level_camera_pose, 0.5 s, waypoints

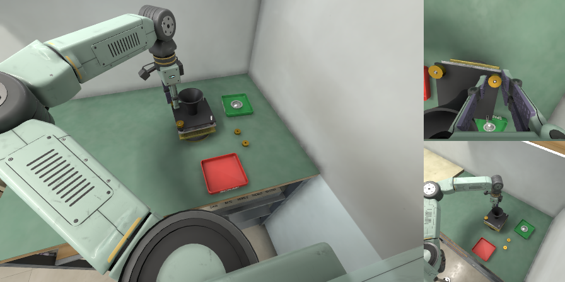R -138 402 501, 0 100 0, -46 0 89, 29. Base. Head -15 52. Camera 519, 0 79 62, 100 0 0
R466600375500600500454500589029 B500500500 E500500

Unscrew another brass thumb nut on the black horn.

R465600375504600498550500586031
